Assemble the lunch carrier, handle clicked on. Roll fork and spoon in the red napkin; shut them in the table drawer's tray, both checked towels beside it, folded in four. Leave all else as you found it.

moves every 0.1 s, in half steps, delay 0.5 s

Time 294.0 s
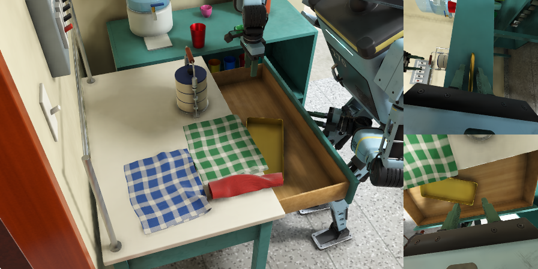C544 R532716552500600500471500596050e534643627 L594777559407504538500600490027e640757463

L539500428e514476435
L536500423502502501500
L533498420502504501500
L528496421
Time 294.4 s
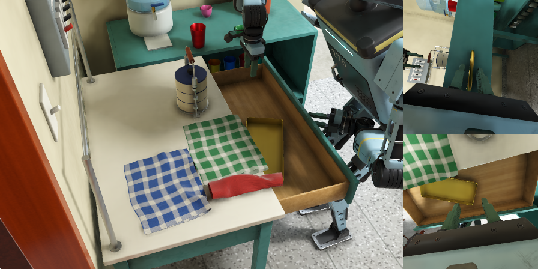C544 R532716552500600500471500596050e534643627 L596778556408505538503600494027e641756461

L528492421499504502500e510456432
L528486423499504502500e508450431
L525476424500504500500e512446435
L524462430e515444438
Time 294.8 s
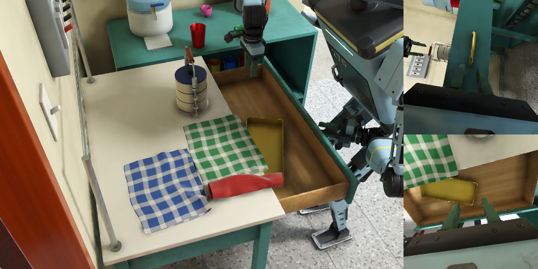C544 R532716552500600500471500596050e534643627 L604778540408505539504600496027e644751448

L518448441501500504500e528442444
L510434453502500507500e540440452
L502424465503500505500
L491420474
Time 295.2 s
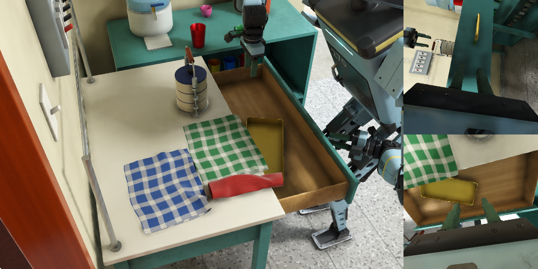C544 R532716552500600500471500596050e534643627 L610775523409505542504600495027e647742432

L478424477501496502500
L461432478501494502500
L460452481500494500500
L476476490e517482493
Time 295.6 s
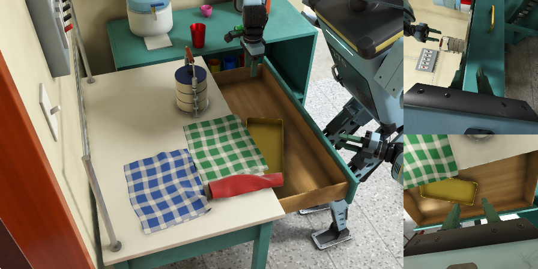C544 R532716552500600500471500596050e534643627 L613763511410503543501600496027e653729420

Le531492501
Le536494505
Le534494506
Le532494506
